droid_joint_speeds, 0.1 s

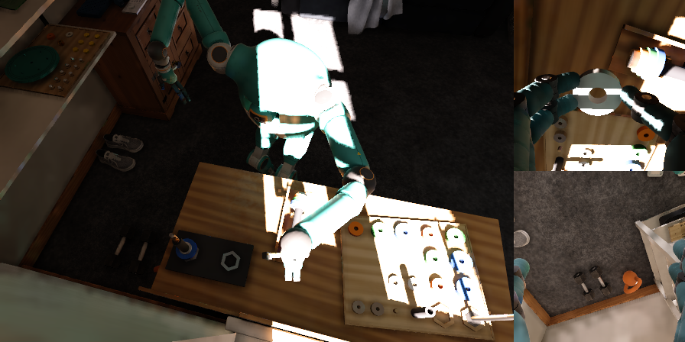R joints 86 147 -76 144 110 -67 -73, 225 -435 190, -1 -1 -100, 0 100 -1, 126, tips 0 -75 146, 12 74 147, -12 74 147. L joints 100 72 -51 66 86 -108 52, 591 404 261, -1 0 -100, -82 -57 0, 37, tips 0 28 145, 12 -25 146, -12 -27 146. Torso joints 403. Base. Camera 775 450 1181, -37 -30 -88, -56 83 -4

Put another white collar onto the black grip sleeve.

[-0.01, -0.01, -0.01, 0.00, -0.01, 0.01, 0.01, 0.00, 0.000, 0.000, 0.000, 0.000, 0.000, 0.000, 0.000, 0.000, 0.000, 0.66, -0.49, -0.51, -0.59, 0.08, -0.05, -0.24, 0.83, 0.000, 0.000, 0.000, 0.000, 0.000, 0.000, 0.000, 0.000, 0.000, 0.003, 0.000, 0.000, 0.00]
